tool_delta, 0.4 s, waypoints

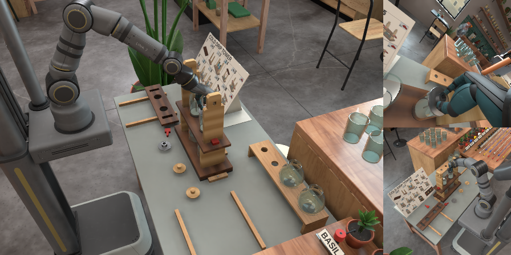R 35 743 926, 2 100 0, 99 -2 -16, 9, tips 13 24 104, 13 54 105, 6 38 53. Base. Camera 1011, -2 67 74, 100 3 0

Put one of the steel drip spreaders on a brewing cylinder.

R500500503500500500491t500505499i501495499m500500500 B500500500
